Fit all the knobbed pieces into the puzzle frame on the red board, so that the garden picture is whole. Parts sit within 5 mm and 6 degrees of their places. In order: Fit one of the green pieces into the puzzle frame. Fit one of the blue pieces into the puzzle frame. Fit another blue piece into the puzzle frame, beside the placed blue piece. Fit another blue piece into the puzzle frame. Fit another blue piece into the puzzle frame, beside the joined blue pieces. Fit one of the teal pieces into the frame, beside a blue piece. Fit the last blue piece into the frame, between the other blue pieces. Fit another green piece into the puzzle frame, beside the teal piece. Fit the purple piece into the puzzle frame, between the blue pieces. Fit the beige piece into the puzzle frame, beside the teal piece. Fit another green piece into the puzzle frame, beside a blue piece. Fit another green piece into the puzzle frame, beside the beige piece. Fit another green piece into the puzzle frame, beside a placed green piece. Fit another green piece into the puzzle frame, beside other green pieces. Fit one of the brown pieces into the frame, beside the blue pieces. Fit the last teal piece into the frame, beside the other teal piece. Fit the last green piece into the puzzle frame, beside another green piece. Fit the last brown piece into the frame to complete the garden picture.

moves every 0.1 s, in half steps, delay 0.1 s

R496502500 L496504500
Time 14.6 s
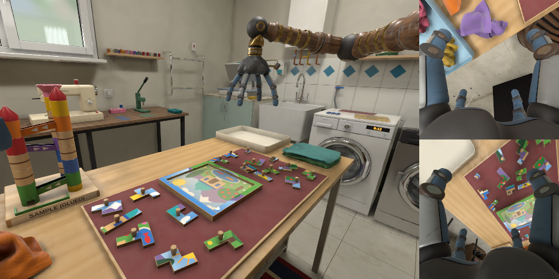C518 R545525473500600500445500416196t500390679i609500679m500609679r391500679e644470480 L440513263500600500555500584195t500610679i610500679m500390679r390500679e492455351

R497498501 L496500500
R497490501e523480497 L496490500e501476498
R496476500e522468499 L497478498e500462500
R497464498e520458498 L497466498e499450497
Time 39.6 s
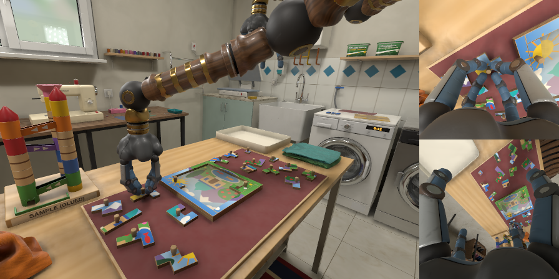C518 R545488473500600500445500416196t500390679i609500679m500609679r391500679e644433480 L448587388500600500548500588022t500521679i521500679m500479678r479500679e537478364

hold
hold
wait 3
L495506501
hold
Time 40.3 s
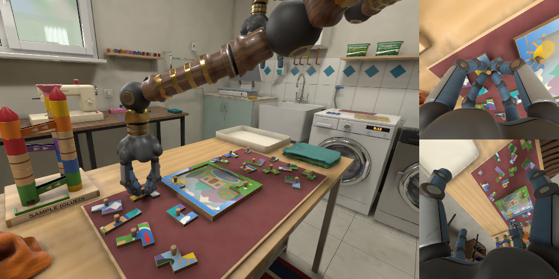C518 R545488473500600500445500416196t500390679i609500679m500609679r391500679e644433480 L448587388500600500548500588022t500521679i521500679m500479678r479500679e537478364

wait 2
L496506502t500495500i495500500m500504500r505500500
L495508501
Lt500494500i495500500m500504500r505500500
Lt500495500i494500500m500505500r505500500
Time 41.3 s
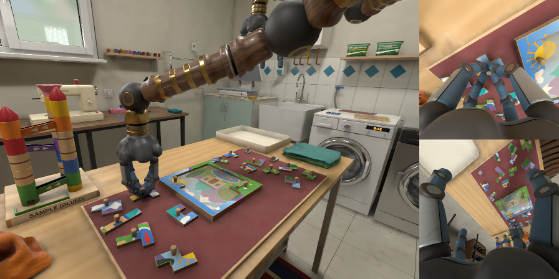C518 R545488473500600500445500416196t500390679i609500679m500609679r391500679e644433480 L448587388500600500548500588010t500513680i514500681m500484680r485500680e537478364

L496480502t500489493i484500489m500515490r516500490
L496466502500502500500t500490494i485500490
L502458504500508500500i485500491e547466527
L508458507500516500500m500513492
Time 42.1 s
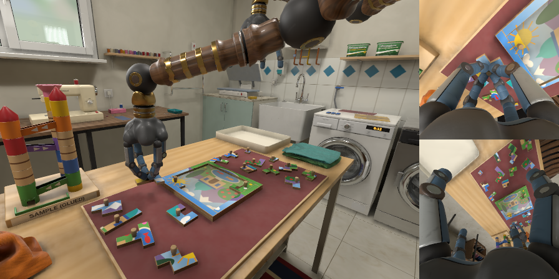C518 R545488473500600500445500416196t500390679i609500679m500609679r391500679e644433480 L456574392499600500577500564007t500512678i513500679m500485678r486500679e550474369

L563504532498594499500e589512503
L563506532498594499500e587516497
L563506532498592499500e586518495
L559508530498586499500e583518493
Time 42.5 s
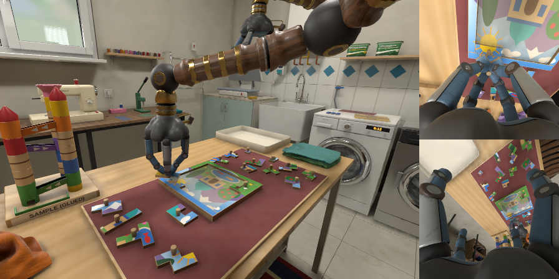C518 R545488473500600500445500416196t500390679i609500679m500609679r391500679e644433480 L469574398499600500600501507007t500512678i513500679m500485678r486500679e561477368

L548510525501570498500e570514492
L533518519501552498500e554514490
L516526509501530498500e540512491
L504528505499512497500
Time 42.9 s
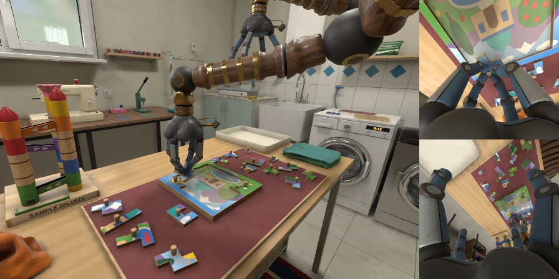C518 R545488473500600500445500416196t500390679i609500679m500609679r391500679e643433480 L481577403499600500587501451007t500512678i513500679m500485678r486500679e570483366

L497526501
L496524500500500500500
L497518501
hold
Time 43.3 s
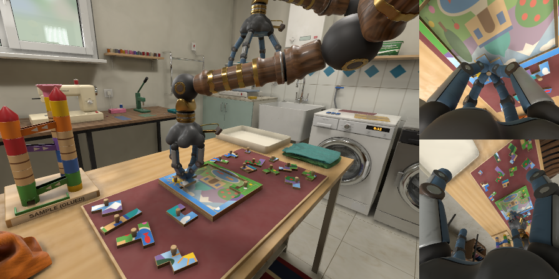C518 R545488473500600500445500416196t500390679i609500679m500609679r391500679e644433480 L481581403500600500586500449007t500512678i513500679m500485678r486500679e569485365

hold
L496504502
hold
hold
hold
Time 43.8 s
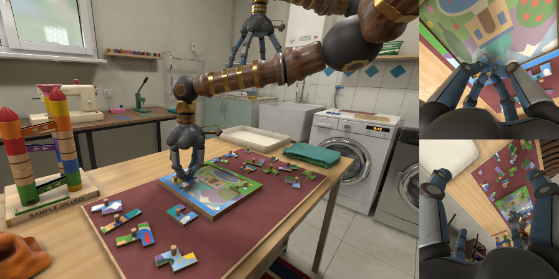C518 R545488473500600500445500416196t500390679i609500679m500609679r391500679e644433480 L481582404500600500586500449007t500512678i513500679m500485678r486500679e569484365

L497504501
L498506499500502500500
hold
L498506499500502500500
L497508501
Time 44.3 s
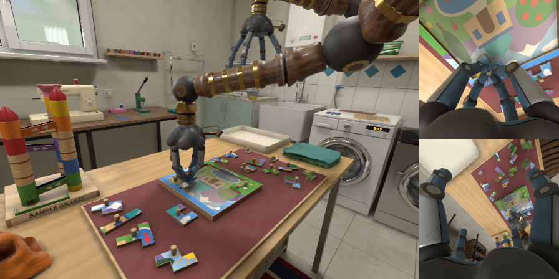C518 R545488473500600500445500416196t500390679i609500679m500609679r391500679e644433480 L481582403500600500585500448007t500512678i513500679m500485678r486500679e570485365

L497510501
L496512500
L496514500
L495514501
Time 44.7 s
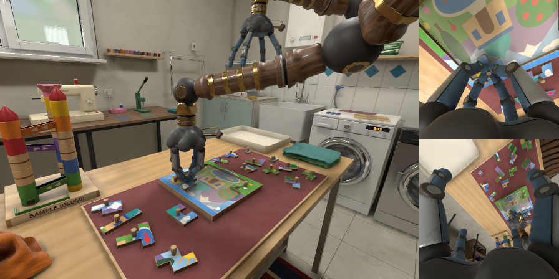C518 R545488473500600500445500416196t500390679i609500679m500609679r391500679e644433480 L481584403500600500585500447007t500512678i513500679m500485678r486500679e569486364

L495514501
L496512500
hold
hold
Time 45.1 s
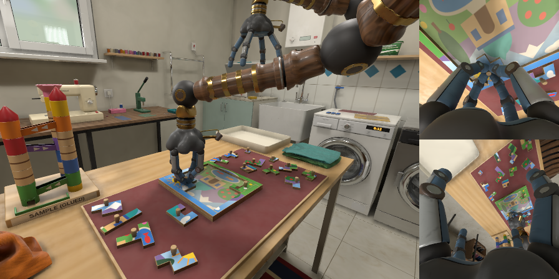C518 R545488473500600500445500416196t500390679i609500679m500609679r391500679e644433480 L481585403500600500585500447007t500512678i513500679m500485678r486500679e568486364

Lt500495497i492500495m500508496r508500495
L497504501t500499500i499500500m500501500r501500500
Lt500501500i501500500m500499500r499500500
Lt500502500i501500500m500499500r499500500
Lt500502499i502500499m500498499r498500499
L496504502t500503499i502500499m500498499r497500499
L496496502t500506500i506500500m500494500r494500500
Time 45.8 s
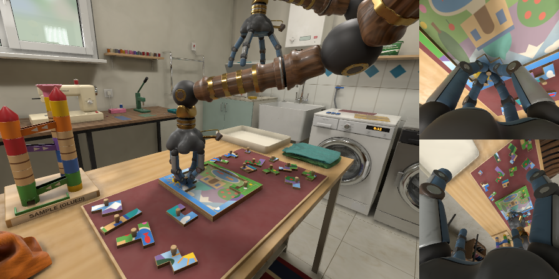C518 R545488473500600500445500416196t500390679i609500679m500609679r391500679e644433480 L481585403500600500585500447013t500515678i516500678m500482678r483500678e568486364

L496488500m500495501r496500501
L494478499m500498501
L488472497500498500500
L467476485500496500500e515480511
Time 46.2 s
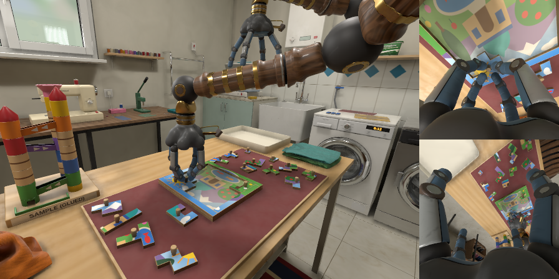C518 R545488473500600500445500416196t500390679i609500679m500609679r391500679e644433480 L481581403500600500585500448022t500520678i521500679m500478679r479500679e569485364

L441484470500494500500
L411494453501490498500
L390502439499486497500
L380504433500486500500e430496497
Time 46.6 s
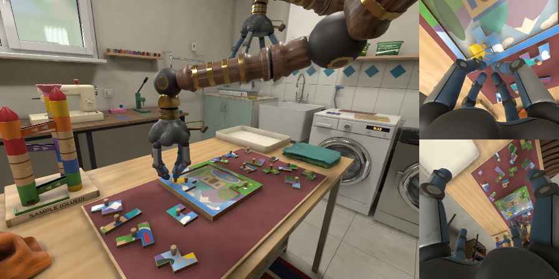C518 R545488473500600500445500416196t500390679i609500679m500609679r391500679e643433480 L466577395500600500588500453022t500520678i521500679m500479679r479500679e561483365

L375504432500486500500e425490494
L379504434500486500500e422490487
L384508437500486500500e426492480
L405514449501488503500e443496483
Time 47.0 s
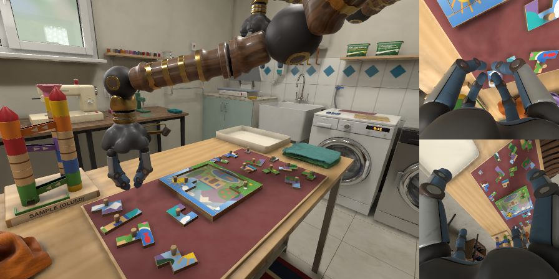C518 R545488473500600500445500416196t500390679i609500679m500609679r391500679e644433480 L437577378501600500593499464022t500520678i521500679m500479679r479500679e531482360

L429522463501492503500
L460530481502496501500
L481536493
L491536499499498502500
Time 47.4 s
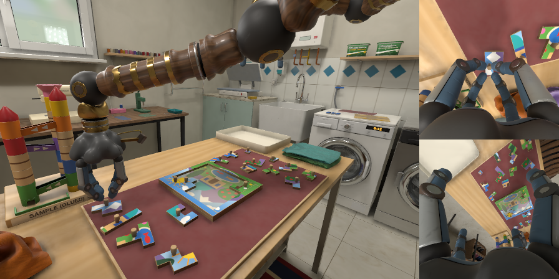C518 R545488473500600500445500416196t500390679i609500679m500609679r391500679e644433480 L427582372501600500595499468022t500520678i521500679m500479679r479500679e522482355

L496532502
L496522502
L495514501
hold
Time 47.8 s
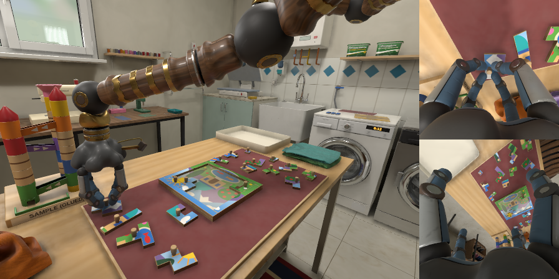C518 R545488473500600500445500416196t500390679i609500679m500609679r391500679e644433480 L427587372500600500595500469022t500520678i521500679m500479679r479500679e520485353

hold
hold
L496508500t500498500i497500500m500503500r503500500
Lt500496500i495500500m500505500r506500500
L496508500i495500500m500505500
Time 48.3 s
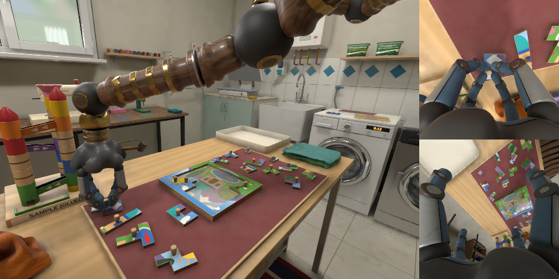C518 R545488473500600500445500416196t500390679i609500679m500609679r391500679e644433480 L427587372500600500595500469020t500519678i520500679m500480679r481500679e520485353

Lt500496501i494500500m500505500r506500500
L495506501t500496501i494500500m500505500r506500500
Lt500495500i494500500m500506500r506500499
L495502501t500498499i497500499m500502499r503500498
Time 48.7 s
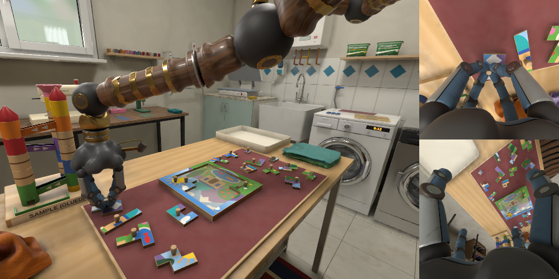C518 R545488473500600500445500416196t500390679i609500679m500609679r391500679e644433480 L427587372500600500595500469010t500514680i515500681m500485680r486500681e520485353

L495498501t500495497i492500495m500507496r509500495
L495482501t500491494i486500491m500513492r514500491
L497466501t500489493i483500489m500516490r518500489
L506458501500494500500t500490494e550476538
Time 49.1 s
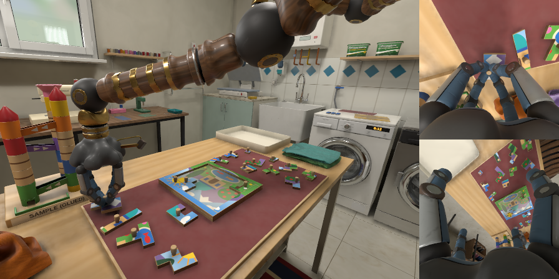C518 R545488473500600500445500416196t500390679i609500679m500609679r391500679e644433480 L427582372500600500595500469007t500513679i514500679m500486679r487500679e522484355

L519458504501484498500r517500490
L545470505501462498500i484500491
L573486505498442499500
L595496507498426499500e627484548
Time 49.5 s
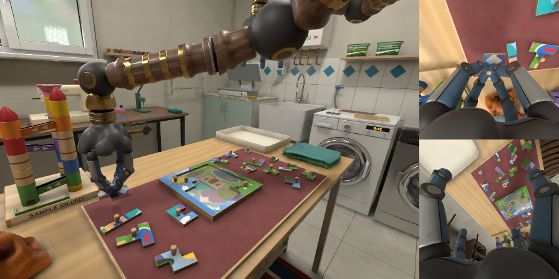C518 R545488473500600500445500416196t500390679i609500679m500609679r391500679e644433480 L435575372500600501599500489007t500513679i514500679m500487679r487500679e529481360

L612502507498416499500e635476546
L617506505498410499500e637472538
L617506505499408497500e634464532
L617506505498410496500e629458524
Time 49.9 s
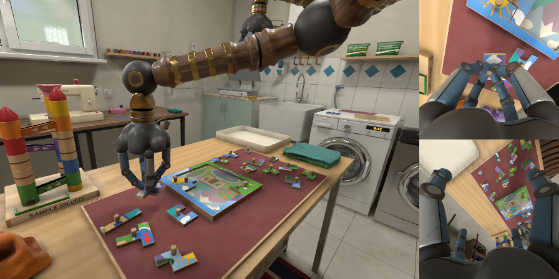C518 R545488473500600500445500416196t500390679i609500679m500609679r391500679e644433480 L460574374499600501586500552007t500513679i514500679m500487679r487500679e554477368

L618504508498410496500e628452519
L613504508498412499500e624446514
L609508508498416499500
L589512505499432497500
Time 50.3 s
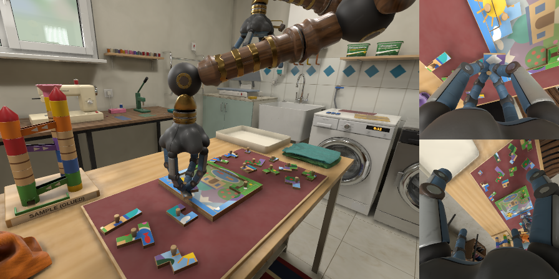C518 R545488473500600500445500416196t500390679i609500679m500609679r391500679e643433480 L489575376499600501527499596007t500513679i514500679m500487679r487500679e582466372

L562518504499452497500
L533524503499472497500
L511528502498488499500
L499526502
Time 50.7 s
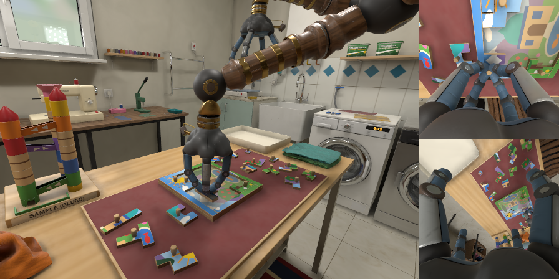C518 R545488473500600500445500416196t500390679i609500679m500609679r391500679e643433480 L499579376499600500502500600007t500513679i514500679m500487679r487500679e588464372

L499524502
L497516501
L497508501
L497504501501500498500
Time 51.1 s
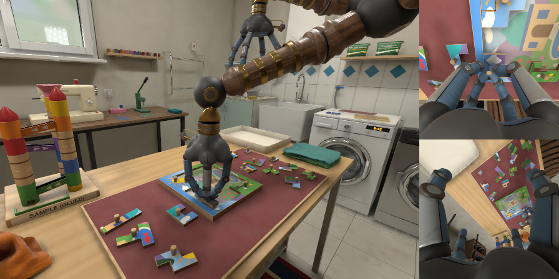C518 R545488473500600500445500416196t500390679i609500679m500609679r391500679e643433480 L499582376499600500502500600007t500513679i514500679m500487679r487500679e588466371

hold
hold
hold
hold
L497504501
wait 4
L499504502
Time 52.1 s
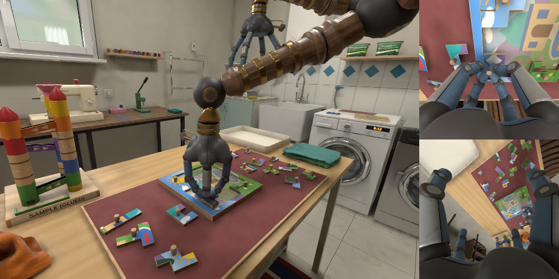C518 R545488473500600500445500416196t500390679i609500679m500609679r391500679e643433480 L499582376500600500502500600007t500513679i514500679m500487679r487500679e587466371

L499508502500498500500
L497512501
L497512498
L497514498
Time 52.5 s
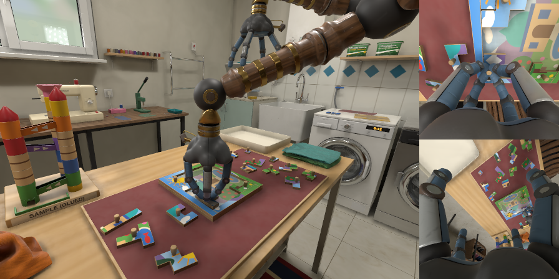C518 R545488473500600500445500416196t500390679i609500679m500609679r391500679e643433480 L499583376500600500501500600007t500513679i514500679m500487679r487500679e587467371

L497514498
L497512498
L498510499
hold
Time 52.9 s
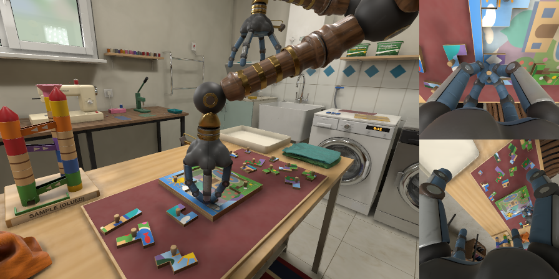C518 R545488473500600500445500416196t500390679i609500679m500609679r391500679e643433480 L499585375500600500501500600007t500513679i514500679m500487679r487500679e587468371

hold
L497504501t500493496i487500493m500512494r513500493
Lt500497499i495500498m500505498r505500498
Lt500501500i501500500m500499500r499500500
Lt500501500
Lt500502499i502500499m500498499r498500499
L497502501t500502499i502500499m500498499r498500499
L497496501t500505500i505500500m500495500r494500500
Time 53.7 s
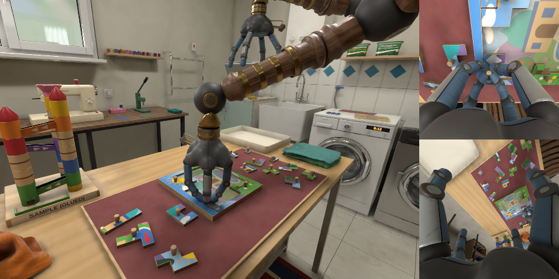C518 R545488473500600500445500416196t500390679i609500679m500609679r391500679e643433480 L499585375500600500501500600012t500516679i516500679m500484679r485500679e587468371

L496488500i505500500r494500500
L495478497
L493472492500498500500r498500500
L486476469500490500500e519468507
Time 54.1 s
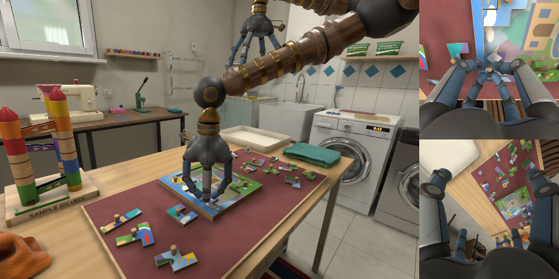C518 R545488473500600500445500416196t500390679i609500679m500609679r391500679e643433480 L499581375500600500501500600021t500520679i521500679m500480679r479500679e588466371

L476484442498480499500
L462494411498470499500
L451500386500464500500
L448504375501460498500
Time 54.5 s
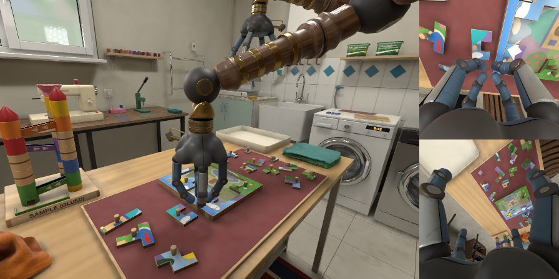C518 R545488473500600500445500416196t500390679i609500679m500609679r391500679e643433480 L493577359500600500483500599021t500520679i521500679m500480679r479500679e584463373

L450508379501460498500
L459516403498468499500
L469522429497478501500
L482530459499488502500
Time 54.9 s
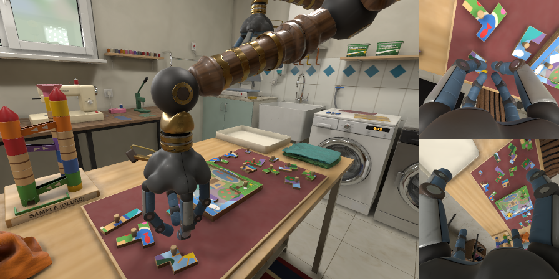C518 R545488472500600500445500416196t500390679i609500679m500609679r391500679e643433480 L483579335500600500457500590021t500520679i521500679m500480679r479500679e568467373

L491536483500494500500
L497534498
L497530501
L497520501
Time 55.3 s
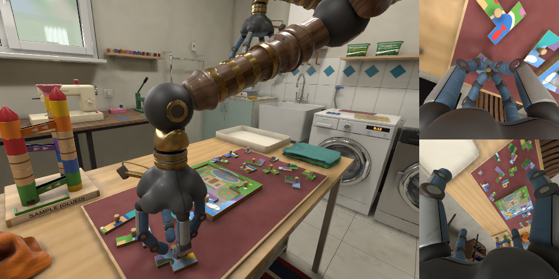C518 R545488473500600500445500416196t500390679i609500679m500609679r391500679e644433480 L482585332500600500454500589021t500520679i521500679m500480679r479500679e564471371

L497512501
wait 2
L497504501
hold
Lt500497500i497500500m500503500r503500500
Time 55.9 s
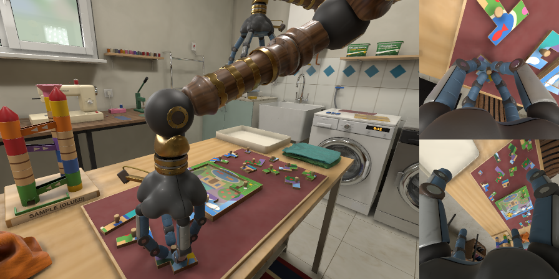C518 R545488473500600500445500416196t500390679i609500679m500609679r391500679e644433480 L482587332500600500454500589021t500520679i521500679m500480679r479500679e564473371

L497506501t500495500i495500500m500505500r505500500
Lt500495500i495500500m500505500r506500500
L496506500t500495500i494500500m500506500r506500500
Lt500495500i494500500m500506500r506500500
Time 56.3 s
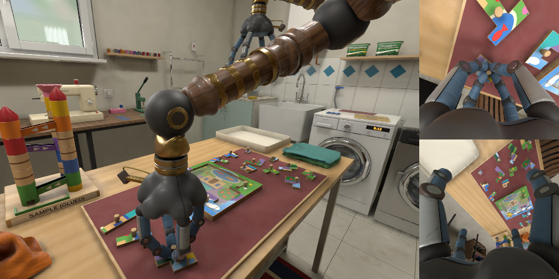C518 R545488473500600500445500416196t500390679i609500679m500609679r391500679e644433480 L482587332500600500454500589012t500515679i517500679m500484679r484500679e564473371

Lt500499500i494500500m500501500r506500500
Lt500497498i496500497m500505497r505500497
L497502501t500493496i491500494m500511493r510500493
L497496501t500490494i485500490m500517490r515500490
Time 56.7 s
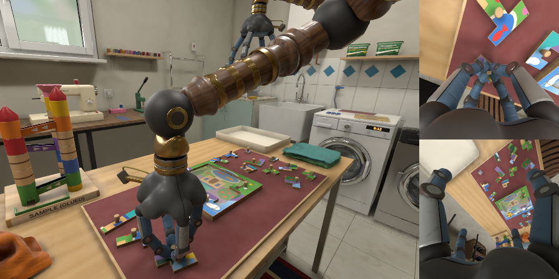C518 R545488473500600500445500416196t500390679i609500679m500609679r391500679e644433480 L482587332500600500454500589009t500514679i515500680m500485680r486500680e564473371

L497480501t500490494i484500490r516500490
L497466501500502500500i485500491r515500491
L499456506500506500500
L497456517500516500500
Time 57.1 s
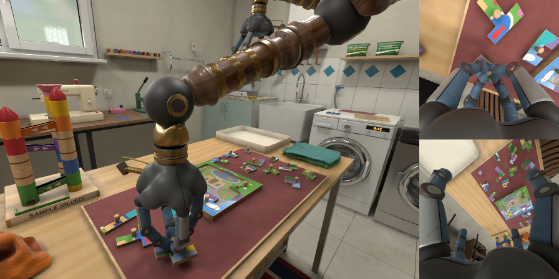C518 R545488473500600500445500416196t500390679i609500679m500609679r391500679e644433480 L482579332499600500456499590007t500513678i514500679m500486679r487500679e565469372

L498470536498536499500
L496486555498556499500
L496496571500572500500
L494502582501584498500
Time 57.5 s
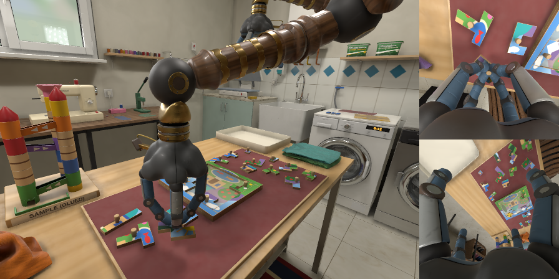C518 R545488473500600500445500416196t500390679i609500679m500609679r391500679e644433480 L482574343499600500494500600007t500513678i514500679m500486679r487500679e573470372

L496504588501588498500e549520487
L497504586500586500500e547518486
L495504585502586501500e543520486
L496504588503588499500e537522484
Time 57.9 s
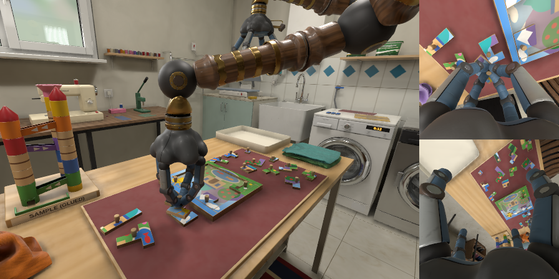C518 R545488473500600500445500416196t500390679i609500679m500609679r391500679e643433480 L482574360500600499551501586007t500513678i514500679m500486679r487500679e577475369

L496504588501588498500e531522486
L496504588502586501500e526520487
L497506586503586499500e521518487
L496504588503588499500e516516488
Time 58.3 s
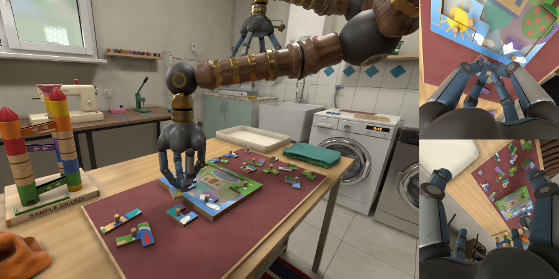C518 R545488473500600500445500416196t500390679i609500679m500609679r391500679e643433480 L482574380500600499594500535007t500513678i514500679m500486679r487500679e578481366

L495504585503588499500e510514490
L495504585503586499500e507512492
L495504585502584501500e503508495
L497504581502580501500e499506497
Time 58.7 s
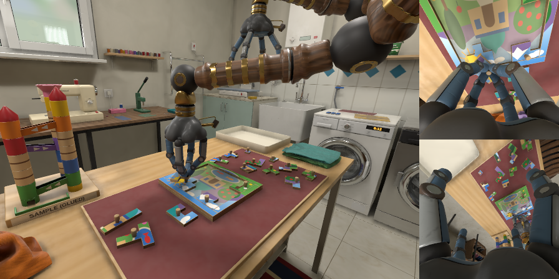C518 R545488473500600500445500416196t500390679i609500679m500609679r391500679e644433480 L481574401500600499592500461007t500513678i514500679m500486679r487500679e572485364

L496510567503566499500e499506497
L495518548503548499500e506506497
L496524528503528499500
L496526511
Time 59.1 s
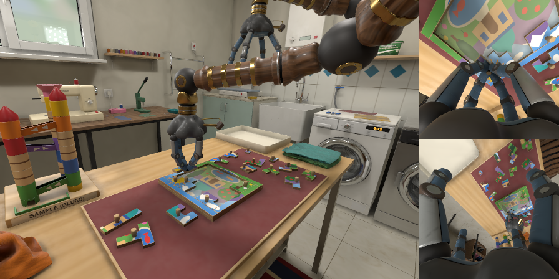C518 R545488473500600500445500416196t500390679i609500679m500609679r391500679e644433480 L481577412500600499570499429007t500513678i514500679m500486679r487500679e566487364

L496526502502502501500
L496524502
L496518502
hold
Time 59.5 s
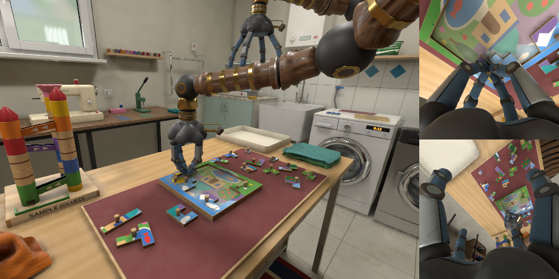C518 R545488472500600500445500416196t500390679i609500679m500609679r391500679e644433480 L481581412500600500569500428007t500513678i514500679m500486679r487500679e565488363

L496506500
hold
L497504501
hold
hold
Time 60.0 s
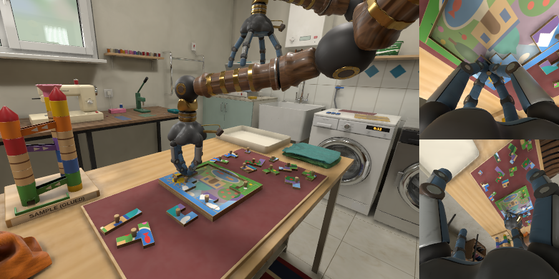C518 R545488473500600500445500416196t500390679i609500679m500609679r391500679e644433480 L481582412500600500569500428007t500513678i514500679m500486679r487500679e565488362

hold
L496506502
L497510501500502500500
L497512501
L497514501
L496516502
